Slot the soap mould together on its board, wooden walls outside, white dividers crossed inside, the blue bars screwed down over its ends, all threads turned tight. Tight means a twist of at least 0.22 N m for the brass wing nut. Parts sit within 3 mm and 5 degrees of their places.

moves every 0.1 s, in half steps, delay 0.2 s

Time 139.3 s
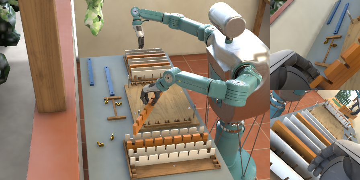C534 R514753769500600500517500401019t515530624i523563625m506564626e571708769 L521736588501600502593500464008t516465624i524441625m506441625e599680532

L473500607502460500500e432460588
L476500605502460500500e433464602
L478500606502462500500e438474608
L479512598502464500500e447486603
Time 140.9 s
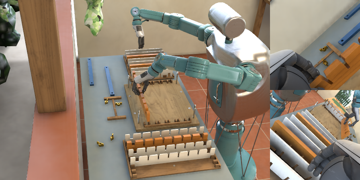C534 R514753769500600500517500401019t515530624i523563625m506564626e571708769 L512752629500600503599500517008t516465624i524441625m506441625e571679572

L502508498499504504500
L500514498e495518495
L500520498500502502500e493524494
L500522498e493526492
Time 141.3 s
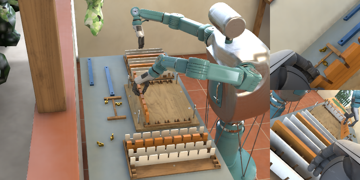C534 R514753769500600500517500401019t515530624i523563625m506564626e571708769 L512753629497600503599502515008t516465624i524441625m506441625e571679571

L500520498e495520497
L501516496e497514497
L501508496
L503506497498500500500
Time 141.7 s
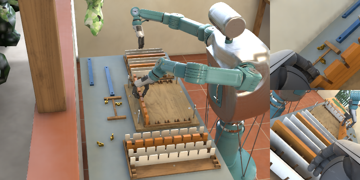C534 R514753769500600500517500401019t515530624i523563625m506564626e571708769 L512758628496600503599503514008t516465624i524441625m506441625e569685569

L500506498496500499500t501483494i498510496m499510495
L500508500494500499500
L500508502
L500506502
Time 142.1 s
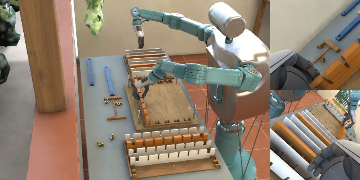C534 R514753769500600500517500401019t515530624i523563625m506564626e571708769 L512760628497600501599503514008t516465624i523441625m506441625e569685569

L500502500498498500500
hold
hold
Lt500486496i499507498m500507497
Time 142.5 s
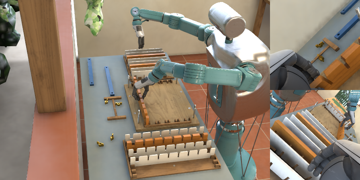C534 R514753769500600500517500401019t515530624i523563625m506564626e571708769 L512761629497600500599503514009t515465624i523441625m505442625e568686571

L500498500t500495499i500502499m500503499
Lt500501500i500499500m500499500
Li500499500m500499500
Lt500501500i500498500m500498500
L500498500t500502500i500498500m500498500
L500486500t500505500i500495500m500495500
L500472498500502500500t500502500i500498500m500498500
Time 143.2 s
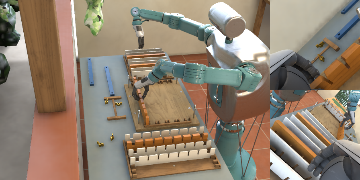C534 R514753769500600500517500401019t515530624i523563625m506564626e571708769 L512760629497600499599503515013t515467624i523439625m506439625e568686571

L504454491500506500500t500501500
L508444479500510500500m501500500
L515444460500518500500e532468443
L519454441500526500500e544474426
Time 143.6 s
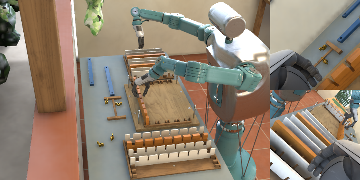C534 R514753769500600500517500401019t515530624i523563625m506564626e571708769 L513752627497600499599503511019t515470624i523436625m506436625e571681567

L524470423500532498500e554488409
L528484414500536498500e564502399
L529494410500538498500e570512402
L530498408500538498500e574516411
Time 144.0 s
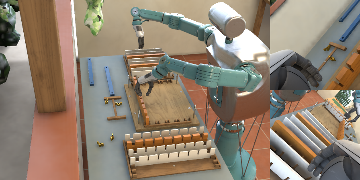C534 R514753769500600500517500401019t515530624i523563625m506564626e571708769 L518745612497600500599503488019t515470624i523436625m507436625e582678549

L530500406500538498500
L530500408498538500500
L530502408498538500500
L530502408498538500500
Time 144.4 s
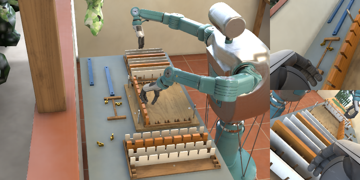C534 R514753769500600500517500401019t515530624i523563625m506564626e571708769 L523744595498600501594502465019t515470624i523436625m507436625e594682535

L530500406498538498500
L530500406498538498500
L530500406500538500500e548528475
L530500408498538500500
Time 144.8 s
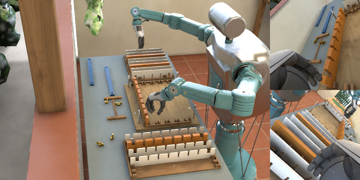C534 R514753769500600500517500401019t515530624i523563625m506564626e571708769 L531744573499600501579501438019t515470624i523436625m507436625e612692522

L530500408498538500500
L530502408498540500500
L530502408498540500500
L530502408498538498500
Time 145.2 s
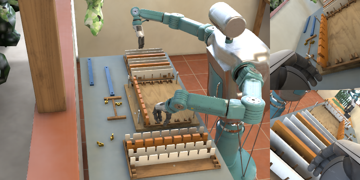C534 R514753769500600500517500401019t515530624i523563625m506564626e571708769 L537745553499600501559502419019t515470624i523436625m507436625e619697519

L529510410498538498500e491502502
L528520416498538500500e481498504
L524528425496534499500e478506506
L519532439496530499500e474510507
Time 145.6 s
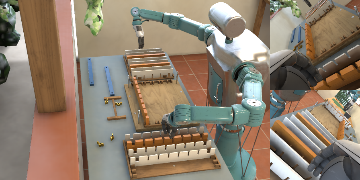C534 R514753769500600500517500401019t515530624i523563625m506564626e571708769 L543746536499600502538502407019t515470624i523436625m507436625e619698519

L513530456497524497500
R500500500 L508522471498516498500
L505512487
L501504496498502500500
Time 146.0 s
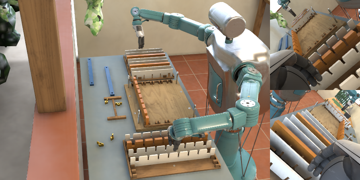C534 R514753769500600500517500401019t515530624i523563625m506564626e571708769 L547752525500600501519501402019t515470624i523436625m507436625e615700520

hold
hold
L500510500
L500522500
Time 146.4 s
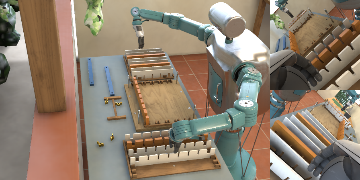C534 R514753769500600500517500401019t515530624i523563625m506564626e571708769 L547753523500600500517500401019t515470624i523436625m507436625e613700520

L500536500
L498544500t500497500i501502500m500502500
L500542500t500495500i501504500m500505500
L500532500i500504500
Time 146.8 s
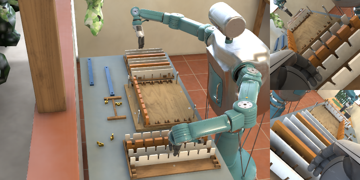C534 R514753769500600500517500401019t515530624i523563625m506564626e571708769 L547758523500600500517500401019t515470624i523436625m507436625e613702520

L500516500t500495500i500504500m500505500
Lt500496500i500504500m500505500
Lt500496500i500504500m500505500
Lt500496500i500505500m500505500
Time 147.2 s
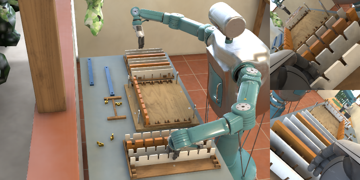C534 R514753769500600500517500401019t515530624i523563625m506564626e571708769 L547764523500600500517500401006t515464624i524442625m507443625e612704520

Lt500499500i500505500m500501500
Lt499500500i500505500
Lt500494498i499501499m500503498
Lt501487496i498503498m499506498
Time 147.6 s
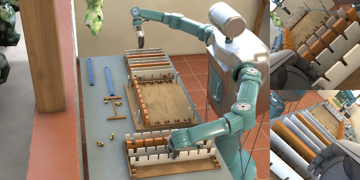C534 R514753769500600500517500401019t515530624i523563625m506564626e571708769 L547764523500600500517500401003t515463625i524446626m507445626e612704520

Lt502481493i498506497m499508496
L500496500t502482493i498508497m499509496
L500486500
L500466500
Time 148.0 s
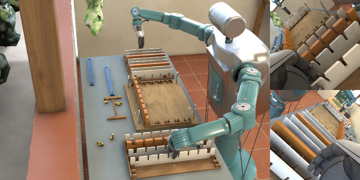C534 R514753769500600500517500401019t515530624i523563625m506564626e571708769 L547764523500600500517500401000t515461624i524446625m506446625e613704520

L500440500e504476499
L499420506500496500500e508466500
L494410517500490500500
L489416534500482500500
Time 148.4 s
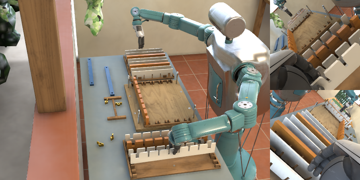C534 R514753769500600500517500401019t515530624i523563625m506564626e571708769 L547752524500600500518500402000t515460624i524445625m507446625e614700520

L481434553500474498500
L475452570500468498500
L475468581500464500500
L475482589502462500500
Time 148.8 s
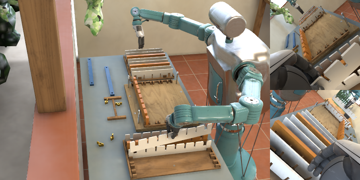C534 R514753769500600500517500401019t515530624i523563625m506564626e571708769 L544739532501600500532500405000t515460624i524445625m507446626e616696520

L474494593502460500500e507490497
L474500595502460500500e500486500
L476500595502462500500e490484508
L476500595502462500500e481478510
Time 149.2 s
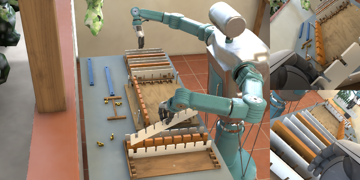C534 R514753769500600500517500401019t515530624i523563625m506564626e571708769 L538736551501600500557499418000t515460624i524445625m507446626e619694519

L474500595502460500500e472474515
L476500595502460500500e463468521
L480500596502462500500e458464526
L486500597502462500500e452456535
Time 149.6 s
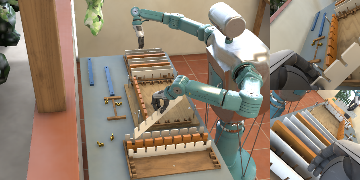C534 R514753769500600500517500401019t515530624i523563625m506564626e571708769 L532736573501600501580499440000t515460624i524445625m507446626e613688523

L487500598502460500500e448452542
L489500598502460500500t501484494m499509495e442450553
L489500598502460500500e436456562
L490498596502460500500e433458574
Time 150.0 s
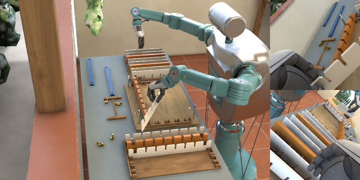C534 R514753769500600500517500401019t515530624i523563625m506564626e571708769 L530736591501600501592500461000t515460624i524445625m507446626e605680529

L488500596502460500500e433460584
L489500598502462500500e435464595
L489502598502462500500e440470602
L492512588502464500500e447484597
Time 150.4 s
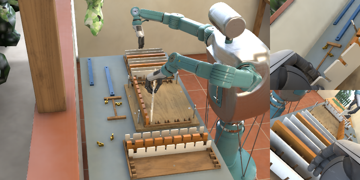C534 R514753769500600500517500401019t515530624i523563625m506564626e571708769 L527736612500600502599500489000t515461624i524445625m506446625e591671544

L494528574502468500500e455496589
L497546553502478500500
L498562528502488500500
L499562512502494500500
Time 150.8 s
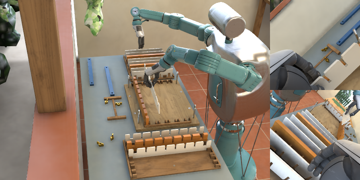C534 R514753769500600500517500401019t515530624i523563625m506564626e571708769 L526740629500600503599500513000t515461624i524445625m506446625e579667565

L502548502
L502528500
hold
L500502500e496510499
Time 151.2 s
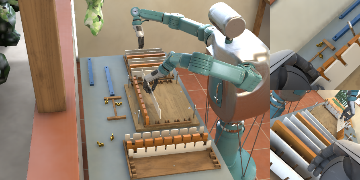C534 R514753769500600500517500401019t515530624i523563625m506564626e571708769 L526752632499600504599500517000t515461624i524445625m506446625e573674571

hold
hold
L500502498499504504500
L500506498498506510500
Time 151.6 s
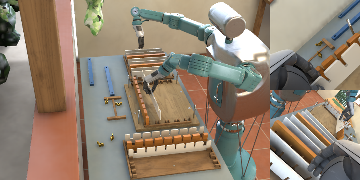C534 R514753769500600500517500401019t515530624i523563625m506564626e571708769 L525752632499600504599500517000t515461624i524445625m506446625e573675570

L500514498500506510500
L500518498500506508500
L500522498
L500522500
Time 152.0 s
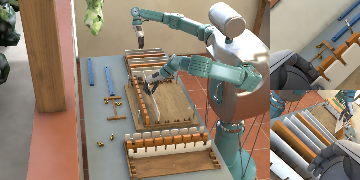C534 R514753769500600500517500401019t515530624i523563625m506564626e571708769 L525754631494600503599506513000t515461624i524445625m506446625e572676569

L502520500
L501516496
L501510494
L501506494498500500500
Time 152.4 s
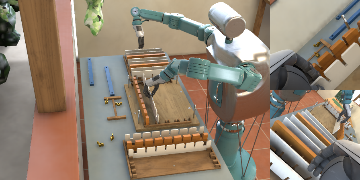C534 R514753769500600500517500401019t515530624i523563625m506564626e571708769 L525758631493600503599507512000t515461624i524445625m506446625e571679569

L500508498496500499500
L500510500494500499500t500485494i498509496
L500508502e492518507
L500506502e495518497
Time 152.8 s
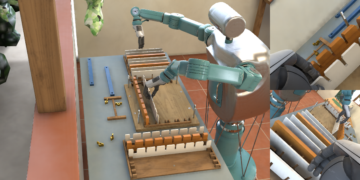C534 R514753769500600500517500401019t515530624i523563625m506564626e571708769 L526761631493600501599507512000t516461624i524445625m506446625e570680570

L498504500498500500500e497512497
Le498506500
L500500500
hold
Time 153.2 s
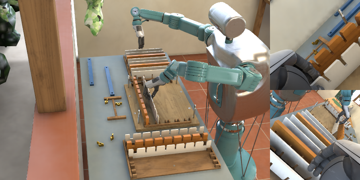C534 R514753769500600500517500401019t515530624i523563625m506564626e571708769 L525761631493600499599507512000t515461624i523446625m506447625e570683570

hold
Lt500492497i499504498m500504498
Lt501500500i500501500m500501500
L500498500t500501500i500499500m500499500
Lt500501500i500498500m500498500
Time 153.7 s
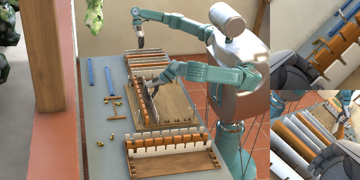C534 R514753769500600500517500401019t515530624i523563625m506564626e571708769 L525761631493600499599507512001t515462624i523445625m507446625e570683570

L500500500t500501500i500498500m500498500
L500498500t500502500i500497500m500497500
L500486500t500506500i500495500m500494500
L500470498t500502500i500498500m500497500
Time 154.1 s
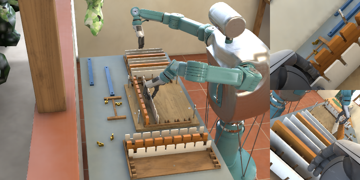C534 R514753769500600500517500401019t515530624i523563625m506564626e571708769 L525761631493600499599507512006t515464624i524443625m507444625e570683570

L502450488500506500500t500505500i500495500m500494500
L505438477500512500500m500496500
L509440457500522498500e544462438
L513452439500530498500
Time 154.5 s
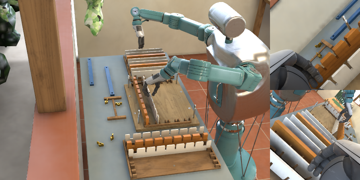C534 R514753769500600500517500401019t515530624i523563625m506564626e571708769 L526752629493600500599507507017t515469624i524438625m507437625e573678565

L514470423500536498500
L516488413500538498500
L517496410498540498500e578516404
L519498410498540498500e581518415
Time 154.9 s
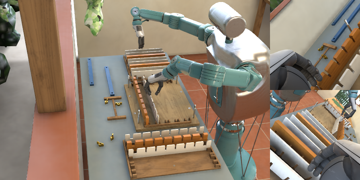C534 R514753769500600500517500401019t515530624i523563625m506564626e571708769 L529745616494600501599506486019t515470624i524436625m507436625e583675551

L517498410498540498500e581520427
L518500408498540498500
L518500408498540500500
L518502408498540500500
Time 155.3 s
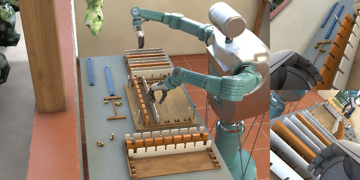C534 R514753769500600500517500401019t515530624i523563625m506564626e571708769 L533744594496600502589504455019t515470624i524436625m507436625e604681529

L518500408498542498500
L517500410498542498500
L517500410498542500500
L517502410496542499500
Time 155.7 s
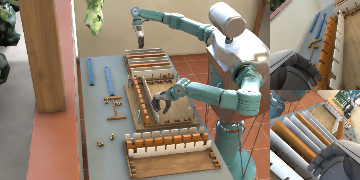C534 R514753769500600500517500401019t515530624i523563625m506564626e571708769 L536744577498600503575504434019t515470624i524436625m507436625e614688522

L519502410497540497500e514516493
L519502410497540497500e507506497
L517508412496542499500e496506501
L515518417496542499500e487508503
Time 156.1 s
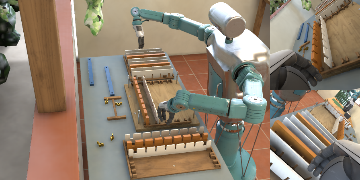C534 R514753769500600500517500401019t515530624i523563625m506564626e571708769 L541745556499600502550502413019t515470624i524436625m507436625e620695519

L513530427496538499500e476506505
L511534437496534499500e474508507
L508530455498524500500
L506522471498516500500
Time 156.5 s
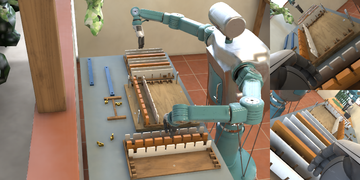C534 R514753769500600500517500401019t515530624i523563625m506564626e571708769 L544750540499600501524501403019t515470624i524436625m507436625e617697520

L503512486
L501504496
hold
hold
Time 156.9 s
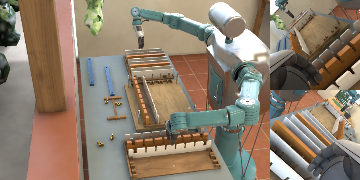C534 R514753769500600500517500401019t515530624i523563625m506564626e571708769 L545753536499600500517500401019t515470624i524436625m507436625e615698520

L500510500
L500522500
L500536500
L500544500t500496500i500502500m500503500
L500542500t500494500i500504500m500505500
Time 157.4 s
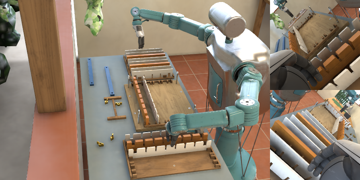C534 R514753769500600500517500401019t515530624i523563625m506564626e571708769 L545756536500600500517500401019t515470624i524436625m507436625e615698520

L500532500t500494500i500504500m500505500
L500516500t500495500i500505500m500505500
L500506500t500495500i500505500m500505500
Lt500495500i500505500m500505500
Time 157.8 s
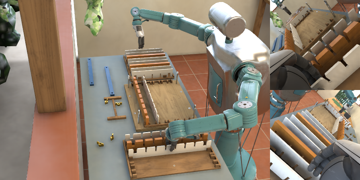C534 R514753769500600500517500401019t515530624i523563625m506564626e571708769 L545764536500600500517500401009t515465625i524440625m507441625e614701520

Lt500495500i500505500m500505500
Lt500500499i500505500m500500499
Lt500492497i499502499m499503498
Lt501485495i499504498m499506497
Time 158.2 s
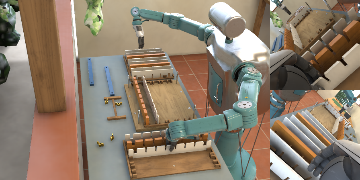C534 R514753769500600500517500401019t515530624i523563625m506564626e571708769 L545764536499600500517500401002t515462625i524445626m507445626e614702520

Lt502480492i498506496m499508496
Lt502482493i498508496
L500494500m499509496
L500484500t502484494
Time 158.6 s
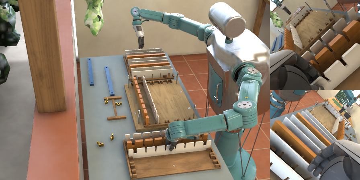C534 R514753769500600500517500401019t515530624i523563625m506564626e571708769 L545764536500600500517500401000t515460624i524445625m506445625e614702520

L500466500m500509496
L500440500e500474500
L497420505500498498500
L494412517500492498500
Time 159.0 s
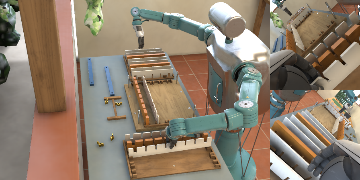C534 R514753769500600500517500401019t515530624i523563625m506564626e571708769 L545759536499600500517500401000t515460624i523445625m506445626e614701520

L493420531500482500500
L490432547500472500500
L487450563500466498500
L484468574500464498500
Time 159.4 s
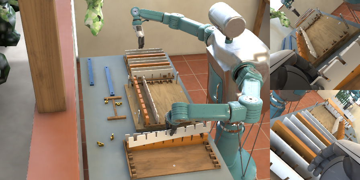C534 R514753769500600500517500401019t515530624i523563625m506564626e571708769 L543740542500600500529500404000t515460624i523445625m507445625e617694520

L487482581502462500500e512486501
L488492583502462500500e508482502
L488498585502462500500
L488500587502462500500
